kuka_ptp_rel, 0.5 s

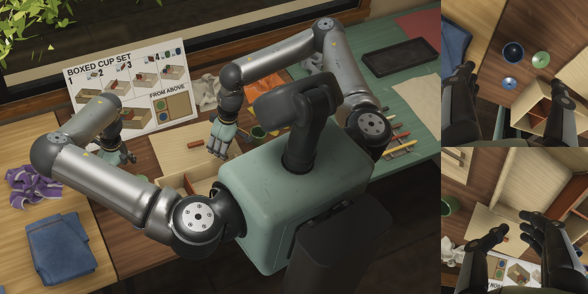R joints 95 30 -109 113 -71 -3 58, 456 -110 165, 1 3 -100, -40 91 2, 18, tips 0 -19 145, 23 17 147, 0 17 147, -23 17 147. L joints 99 35 -118 95 -66 5 -103, 549 218 151, 0 0 -100, 32 -95 0, 126, tips 0 76 145, 23 -74 147, 0 -74 147, -23 -74 147. Torso joints 788. Base. Camera -416 562 1554, 50 -38 -78, -55 -84 5

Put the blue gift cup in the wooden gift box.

R: PTP_REL {A1 0.23, A2 6.25, A3 -0.83, A4 -1.51, A5 -0.49, A6 0.56, A7 11.14}
R: GRIP(18.0)
L: PTP_REL {A1 -0.81, A2 -0.09, A3 0.42, A4 -1.70, A5 0.00, A6 0.12, A7 3.20}
SET_torso({t1 -2.8})
